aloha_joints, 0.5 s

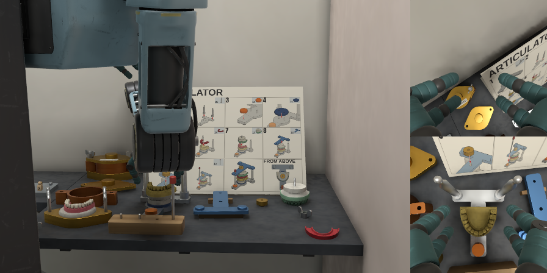R joints 3 -6 -54 97 -11 -78 112, 364 111 86, 38 23 -89, 52 -85 0, 80, tips 19 -48 131, 19 48 131, -19 48 131, -19 -48 131. L joints 81 78 -87 126 -130 68 -33, 512 320 300, 60 12 -79, 5 -99 -11, 49, tips 18 33 116, 19 -33 116, -19 -32 116, -19 32 116. Torso joints 873. Base. Camera -428 -743 398, 73 65 -19, 66 -75 -1
[1.410, 1.363, -1.527, 2.199, -2.270, 1.191, -0.575, 0.44, 0.018, 0.033, 0.116, 0.019, -0.033, 0.116, -0.019, -0.032, 0.116, -0.019, 0.032, 0.116, 0.047, -0.100, -0.938, 1.691, -0.196, -1.366, 1.959, 0.71, 0.019, -0.048, 0.131, 0.019, 0.048, 0.131, -0.019, 0.048, 0.131, -0.019, -0.048, 0.131, 0.873, 0.000, 0.000, 0.000]

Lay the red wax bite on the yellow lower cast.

[1.410, 1.362, -1.527, 2.199, -2.270, 1.192, -0.574, 0.44, 0.019, 0.032, 0.116, 0.019, -0.033, 0.116, -0.019, -0.032, 0.116, -0.019, 0.032, 0.117, 0.077, 0.011, -0.750, 1.849, -0.005, -1.575, 1.780, 0.72, 0.019, -0.048, 0.131, 0.019, 0.048, 0.131, -0.019, 0.047, 0.131, -0.019, -0.048, 0.131, 0.873, 0.000, 0.000, 0.000]
